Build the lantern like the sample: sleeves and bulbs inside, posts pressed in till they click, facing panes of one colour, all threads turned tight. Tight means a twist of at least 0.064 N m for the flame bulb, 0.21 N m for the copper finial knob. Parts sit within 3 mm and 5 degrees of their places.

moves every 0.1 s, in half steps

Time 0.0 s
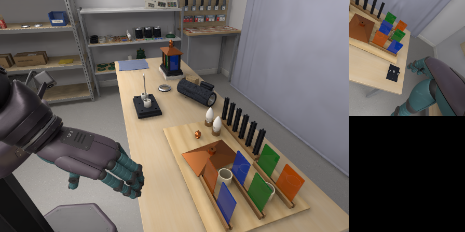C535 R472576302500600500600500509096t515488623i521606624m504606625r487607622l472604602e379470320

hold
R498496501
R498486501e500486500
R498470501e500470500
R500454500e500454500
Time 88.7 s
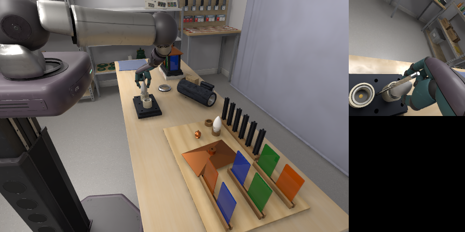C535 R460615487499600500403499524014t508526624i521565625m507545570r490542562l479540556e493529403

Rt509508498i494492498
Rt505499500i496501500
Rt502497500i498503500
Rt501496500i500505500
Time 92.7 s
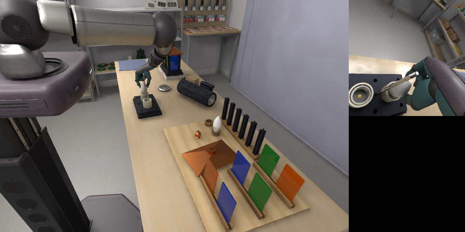C535 R459615487499600500403499524010t505530623i518565625m507545570r490542562l479540556e492529403

Rt510494501i496502500
Rt510492501i498505500
Rt509491501i499506500
Rt500496501i504504500
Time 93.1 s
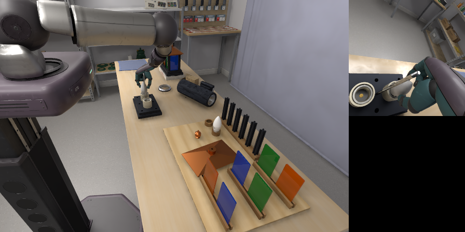C535 R460615487499600500403499524021t514521624i515570625m507545570r490542562l479540556e493529403

Rt490500500i510500500
Rt484505500i516495500
Rt485509500i515492500
Rt492509500i508491500
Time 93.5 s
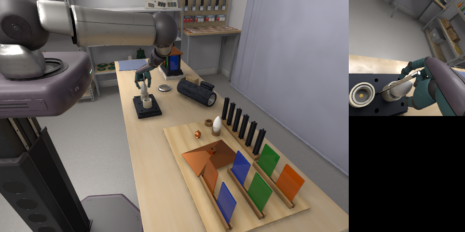C535 R460615487499600500403499524014t497526624i533565625m507545570r490542562l479540556e493529403

Rt501510500i500491499
Rt506510500i494490498
Rt507509500i493490498
Rt507504500i494493498
Rt508503500
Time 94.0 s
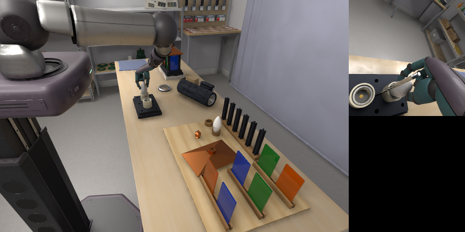C535 R460615487499600500403499524005t499533624i531561626m507545570r490542562l479540556e493529403

Rt509502499i493494497
Rt511502499i492495497
Rt513502499i491495497
Rt514503499i492494497
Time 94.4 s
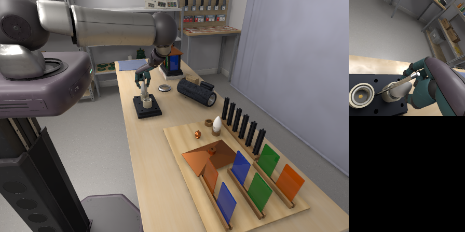C535 R459615487499600500403499524008t502531623i524564625m507545570r490542562l479540556e492529403

Rt513503499i493494498
Rt514504500i495494499
hold
Rt510500500i498496499
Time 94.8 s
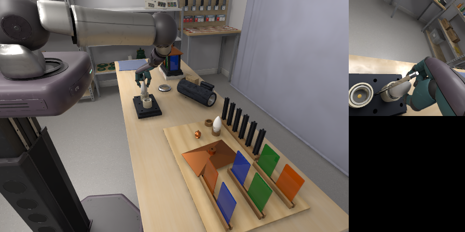C535 R459615487499600500403499524010t505530623i516565625m507545570r490542562l479540556e492529403

Rt510494501i499503500
Rt510490501i499507500
hold
hold
